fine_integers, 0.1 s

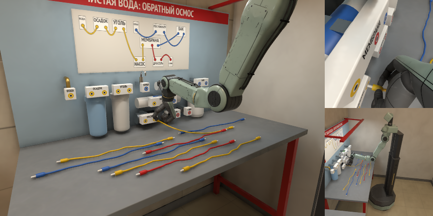R 672 -166 52, 53 37 -76, -25 -79 -56, 1, tips 22 41 129, 25 68 130, 8 54 76, -14 52 67. Base. Camera -41 609 396, 64 -73 -24, -76 -65 -1
67189,-16632,5245,-24838,5538,-6372,138,2199,4057,12872,2451,6818,13011,807,5391,7568,-1427,5202,6667,0,0,0

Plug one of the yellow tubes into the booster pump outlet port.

67422,-16634,5249,-24845,5552,-6365,0,2285,4627,12634,2547,6221,12708,806,5369,7624,-1430,5205,6659,-3,0,3
